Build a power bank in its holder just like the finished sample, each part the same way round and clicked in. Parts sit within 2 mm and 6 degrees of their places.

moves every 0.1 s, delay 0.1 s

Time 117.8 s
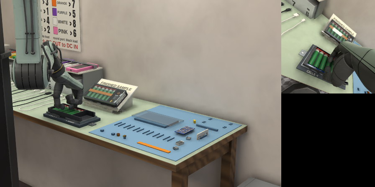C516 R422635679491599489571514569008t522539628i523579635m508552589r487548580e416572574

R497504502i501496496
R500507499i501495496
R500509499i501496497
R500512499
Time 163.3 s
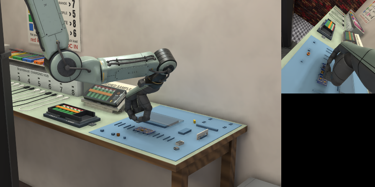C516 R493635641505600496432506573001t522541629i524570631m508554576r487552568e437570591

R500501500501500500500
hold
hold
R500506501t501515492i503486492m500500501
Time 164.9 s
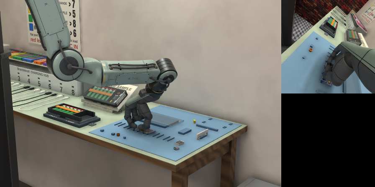C516 R494642641504600498431505572001t523542627i524571630m508554576r487552568e439569591

R499505500
R499502500
R499501500
R499501500
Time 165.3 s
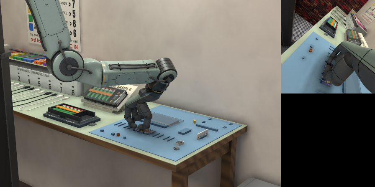C516 R493642641504600497431505572001t522542628i524570630m508554576r487552568e438569591

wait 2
Rt501511495i502489495
Rt500500499i500499500
Rt500499500i500501500
Rt500499500
R500501500t500499500i500502500
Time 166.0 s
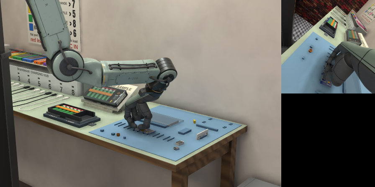C516 R493642641504600497431505572002t522541628i524571631m508554576r487552568e438569591

Rt500498500i500502500
Rt500497501
hold
R500496500i499501500m500500501r500499501
R500488499
R504482494500507500500t500501500i500501500m500499505r500498504
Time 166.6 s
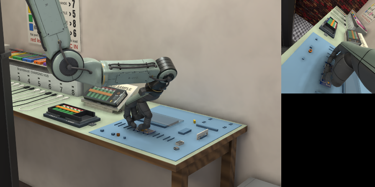C516 R493640641504600497431505572006t522538629i524573631m508554576r487551568e438569591

R511480485500519501500m500498508r500499506
R518484474501531501500m500499509r500499507
R524491465502541501500m500500507r500499506
R528496461502547501500m500501505r500499505
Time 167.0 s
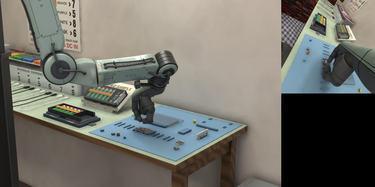C516 R499633633502600497460504592004t522539629i524574631m508552585r487550576e433570587

R529499460501548500500r500499503
R528500460501548499500
R528501459501549499500
R527501460501548498500
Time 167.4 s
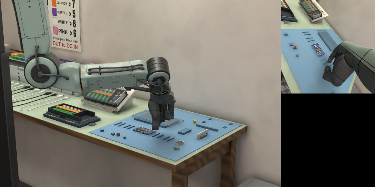C516 R511632616499600500532501595004t522539629i524574631m508553589r487548579e423572582

R526501462500546498500
R524501465500542498500
R521500470500536498500
R515502478499526498500
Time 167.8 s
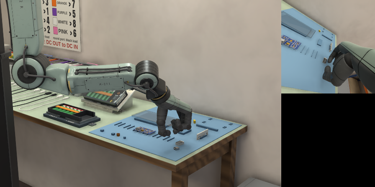C516 R522632600500600502583499555004t522539629i524574631m508553589r487548579e415572582

R509505488499515498500
R504507495499507498500
hold
hold
